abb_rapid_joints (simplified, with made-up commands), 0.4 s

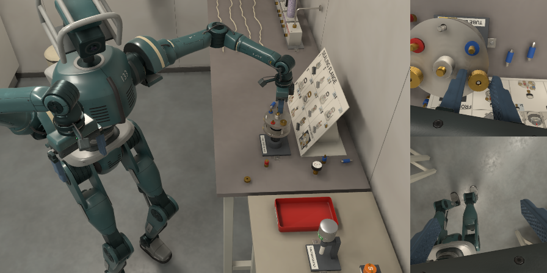R joints -16 139 41 92 -42 101 -148, 388 -278 543, 0 0 -100, 0 -100 0, 110. L joints 60 84 -68 75 -91 81 -155, 391 600 178, 1 0 -100, -56 83 0, 33. Torso joints 437. Base. Camera 1142 -597 1337, -51 51 -69, 73 69 -3
T_ROB_R: MoveAbsJ [-16.3,139.3,41.4,91.5,-41.8,100.6,-148.1], v10, fine, tool0;
T_ROB_R: g_MoveTo 110.0;
T_ROB_L: MoveAbsJ [60.0,83.6,-68.3,75.4,-91.2,80.9,-154.5], v10, fine, tool0;
T_ROB_L: g_MoveTo 32.6;
Set_torso [436.8];
Set_base [0.0,0.0,0.0];

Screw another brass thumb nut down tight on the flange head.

T_ROB_L: MoveAbsJ [58.5,83.6,-66.7,75.5,-91.2,81.0,-102.3], v20, fine, tool0;
Set_base [0.2,-0.1,0.0];
